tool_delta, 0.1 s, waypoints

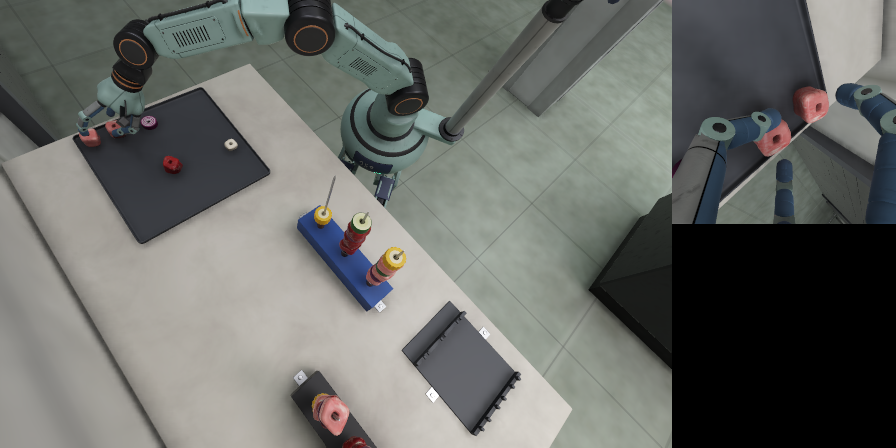R -456 695 544, -52 83 -22, -84 -45 31, 69, tips 0 -12 146, 50 29 147, -50 29 147. Base. Camera 743, 15 90 42, 99 -16 0

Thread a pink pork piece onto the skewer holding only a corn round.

R496495513499500501501t500500500i500500500m500500500 B500500500
